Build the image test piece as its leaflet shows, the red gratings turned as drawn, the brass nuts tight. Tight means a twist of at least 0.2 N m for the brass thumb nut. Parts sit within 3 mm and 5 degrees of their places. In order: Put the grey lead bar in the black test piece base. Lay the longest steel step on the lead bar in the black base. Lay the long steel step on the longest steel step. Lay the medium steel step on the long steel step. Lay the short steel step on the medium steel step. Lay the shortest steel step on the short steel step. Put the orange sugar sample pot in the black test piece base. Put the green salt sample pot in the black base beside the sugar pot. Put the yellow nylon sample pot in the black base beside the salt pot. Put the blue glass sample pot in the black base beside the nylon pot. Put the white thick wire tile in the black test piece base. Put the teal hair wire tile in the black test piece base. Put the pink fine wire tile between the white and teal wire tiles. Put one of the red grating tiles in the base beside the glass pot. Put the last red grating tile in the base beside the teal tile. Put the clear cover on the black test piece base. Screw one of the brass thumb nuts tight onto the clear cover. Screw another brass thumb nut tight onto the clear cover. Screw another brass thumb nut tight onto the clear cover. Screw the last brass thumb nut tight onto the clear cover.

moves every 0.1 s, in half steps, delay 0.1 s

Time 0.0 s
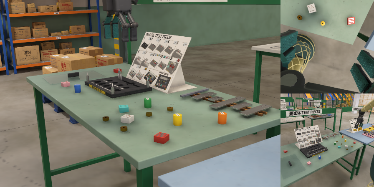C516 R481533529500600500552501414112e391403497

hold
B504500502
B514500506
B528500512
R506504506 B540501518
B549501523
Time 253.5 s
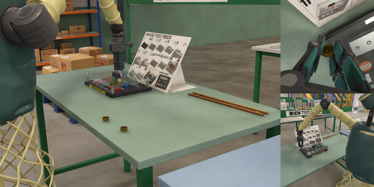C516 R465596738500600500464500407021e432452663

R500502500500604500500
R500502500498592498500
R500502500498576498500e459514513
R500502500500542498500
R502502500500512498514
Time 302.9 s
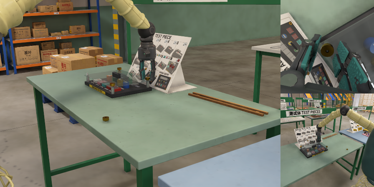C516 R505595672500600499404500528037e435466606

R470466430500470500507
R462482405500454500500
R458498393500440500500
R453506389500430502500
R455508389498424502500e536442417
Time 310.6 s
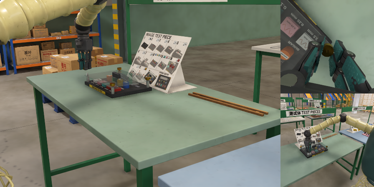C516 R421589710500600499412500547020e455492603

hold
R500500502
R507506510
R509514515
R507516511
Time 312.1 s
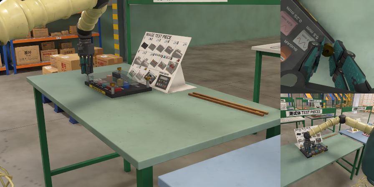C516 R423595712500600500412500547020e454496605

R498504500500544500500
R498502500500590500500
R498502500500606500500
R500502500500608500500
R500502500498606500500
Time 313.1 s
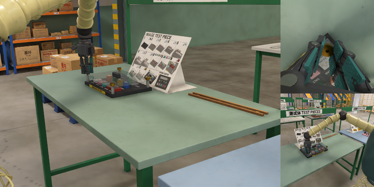C516 R423595712500600501554500584020e444482608

R500502500498612500500e459470513
R500502500498612498500
R500502500498612498500e455474514
R500502500498612500500
R500502500500614500500
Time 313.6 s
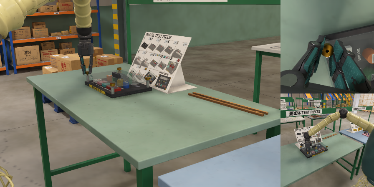C516 R423595712500600500600500492020e433474611

R500502500500616498500
R500502500498616498500e443480515
R500502500498616500500
R500502500500616500500
R500502500500604498500e457490511
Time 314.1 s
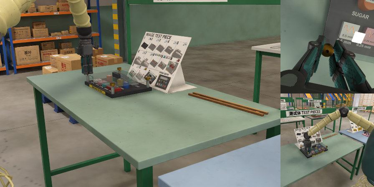C516 R423595712499600500537501407020e418468615

R500502500498592498500e486500505
R502502500500588500500e496500502
R500502498500586500500e500500500
R500502500500586500500e502502500
R500502500500586500500e502502500
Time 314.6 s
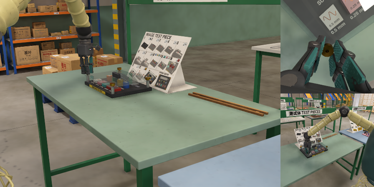C516 R423595712500600500451500413020e412466616

R500502500500586500500e496502502
R500502500500582500500e498502502
R500502500500554500500
R500502500500518500515
R500502500500502500512
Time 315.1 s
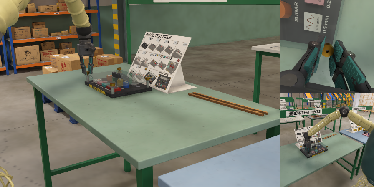C516 R423595712500600500408500461020e412466617

R500500500500494500500
R500498500500454500500
R500498500500408500500e553512488
R500500500500386500500
R502500500500382500500
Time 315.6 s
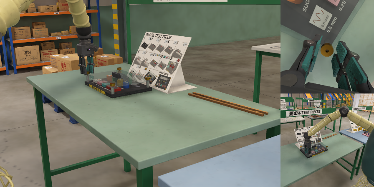C516 R423595712500600500435500424033e417468615

R500500500500384500500e559524483
R498500500500384500500
R500500500500384500500e555530486
R500500500500388500500
R500500500500390500500
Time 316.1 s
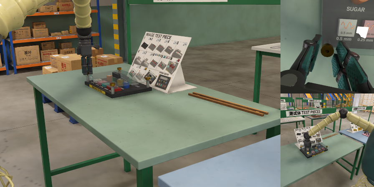C516 R423595712500600500530500405033e432474611

R498500498500390500500e543532489
R498500500500390500500
R502502500500394500500e545542486
R500500500500394500500e545546486
R500500500500394500500
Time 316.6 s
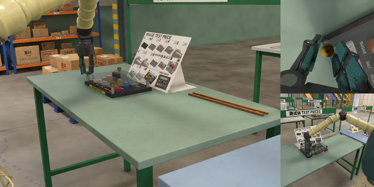C516 R423595712500600500599500489033e444483608

R500500500500394500500e525530492
R498500500500394500500
R500500500500394500500e521530492
R500500498500396500500
R498502500500398500500e518530495
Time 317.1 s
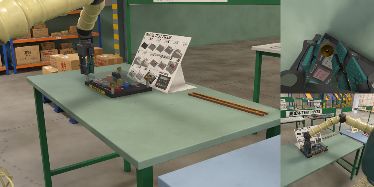C516 R423595712500600500562500579033e451492606

R498500500500398500500
R500502500500398500500e514524495
R500500500502398500500
R498500500502398500500e514524495
R500500500500398500500
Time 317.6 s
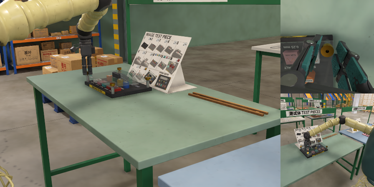C516 R423596712500600500469500595033e456499604

R500500500500398500500e512524495
R500500500500404500467
R500502498500438500500
R498500500500482500500
R500502500500536500500
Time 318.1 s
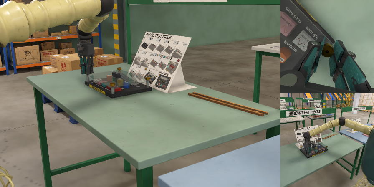C516 R423596712500600500412500547021e458504603

R500502500500580500500
R500502500500598500500
R500502500500602500500
R500502500500602500500e486476505
R500502500500602500500
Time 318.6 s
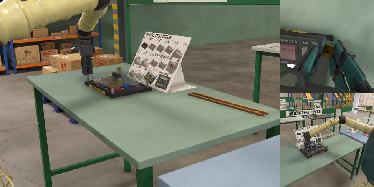C516 R423596712500600500471500596021e455498604

R500502500498602500500e484478505
R500502500498604500500
R500502500500606500500e483476507
R500502500498606500500
R500502500498606500500e477474508
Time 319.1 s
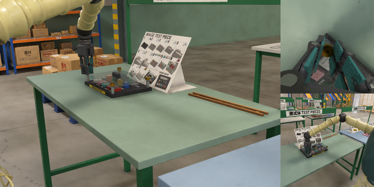C516 R423596712500600501565500576021e451491606

R500502500500604500500
R500502500498606500500e473474510
R500502500498608500500
R500502500500610500500e467468511
R500502500500610500500
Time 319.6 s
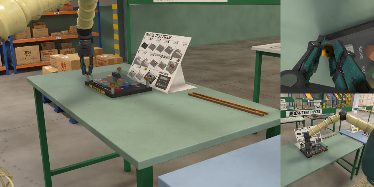C516 R423596712500600500600500494021e443483608

R500502500498612500500e463472511
R500502500498610500500
R500502500500612500500e457474513
R500502500498612498500
R500502500498614498500e449476514
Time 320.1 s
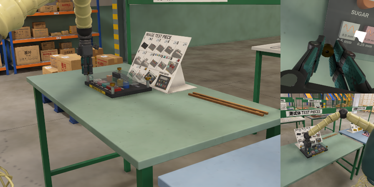C516 R423596712499600500534500406021e433475611

R500502500500616498500
R500502500498618500500
R500502500498614500500e441482517
R500502500498602498500
R500502500498590498500e455490510
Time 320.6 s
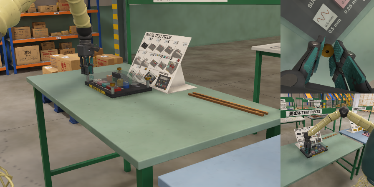C516 R423596712499600500432500427021e418468615

R500502500500570498500e476496506
R500502500500534500500
hold
hold
R500500500500500500514
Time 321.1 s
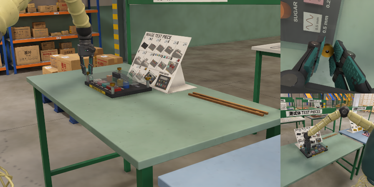C516 R423596712500600500408500460021e412467617

R500500500500492500512
R500500500500448498500
R500498500500404500500e547512488
R500498500500386500500e563518485
R502500500500384500500
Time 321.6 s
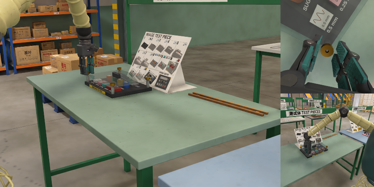C516 R423596712500600500437500422033e417468615

R500500500500382500500e557524485
R498500500500384500500
R500500500500386500500e553530486
R500500500500388500500
R500500500500388500500
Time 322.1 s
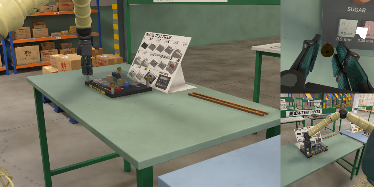C516 R423596712500600500542500409033e432475611

R498500498500390500500e543530487
R496500500500390500500e547540486
R502500500500394500500e547544486
R502500500500394500500
R500500500500392500500e529534492
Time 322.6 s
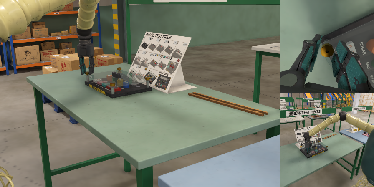C516 R423596712500600500598500481033e445484608

R498500500500394500500
R498502500500394500500e523530492
R500500500500394500500
R500500498500396500500e519526492
R498500500500398500500
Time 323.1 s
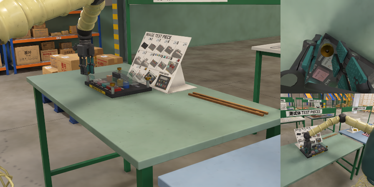C516 R423596712500600500560500580033e451492606

R500500500500398500500e517528493
R500500500500400500500
R500500500500400500500e514526495
R498500500500398500500
R500500500500398500500e512522495
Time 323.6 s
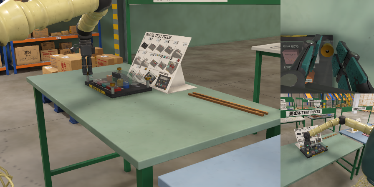C516 R423596712500600500467500594033e456499604

R500500500500398500500
R500502500500406500467e510522495
R500500500500442500500
hold
hold
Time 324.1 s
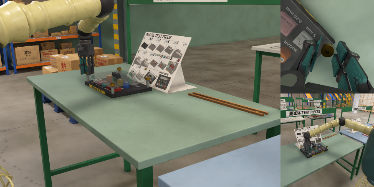C516 R423596712500600500412500547033e458505603

R498502500
hold
hold
hold
R500502500500506500500
R500502500500542500500e492478501
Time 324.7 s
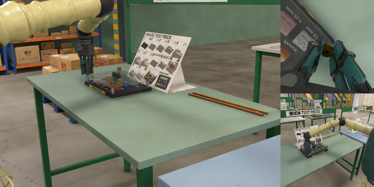C516 R423596712500600500412500547021e458505603

R500502500500582500500
R500502500500600500500
R500502500500604500500e488474503
R500502500500602500500e490480503
R500502500500600500500
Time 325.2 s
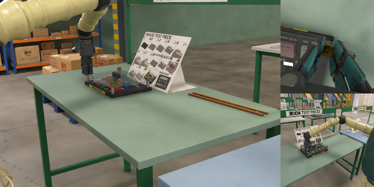C516 R423596712500600500464500593021e455498604

R500502500500602498500e484476505
R500502500500604498500
R500502500500606500500
R500502500500608500500e479472508
R500502500498606500500
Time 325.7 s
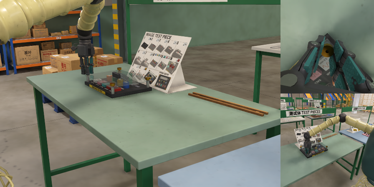C516 R423596712500600501558500581021e450491606

R500502500498606500500e475474510
R500502500498606500500
R500502500500608500500e471472510
R500502500498610500500
R500502500498612500500e463472513
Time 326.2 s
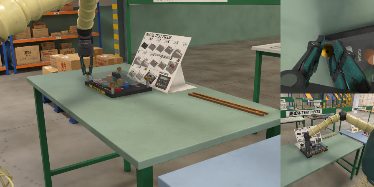C516 R423596712500600500600500493021e444483608

R500502500498610498500
R500502500498610498500e457472513
R500502500500612498500
R500502500500612498500
R500502500498614498500e449476514
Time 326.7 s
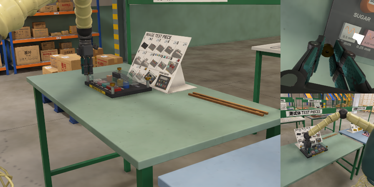C516 R423596712500600500542500409021e432475611

R500502500498616498500
R500502500498616500500
R500502500500612500500e443482515
R500502500498602498500
R500502500498592498500e459492511
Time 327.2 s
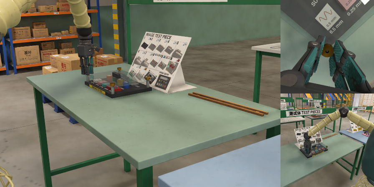C516 R423596712499600500438500421021e418468615

R500502500500566498500
R500502500500530500500
R500502500500508500514
R500500500500500498512
R500500500500472500500e516502495
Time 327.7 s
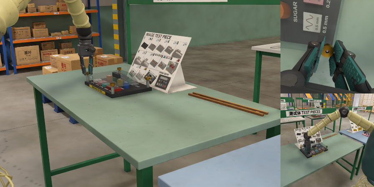C516 R423596712500600500408500461021e411467617

R498498500500424500500e547510488
R502498500500394500500
R502500498500384500500
R500500500500382500500e559522483
R498500500500384500500
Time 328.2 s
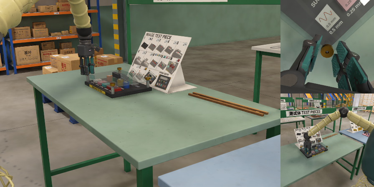C516 R423596712500600500457500410033e422470614

R500500500500384500500e555528486
R500500500500386500500
R500500500500390502500
R498500500500390502500e545532486
R500500500500390500500
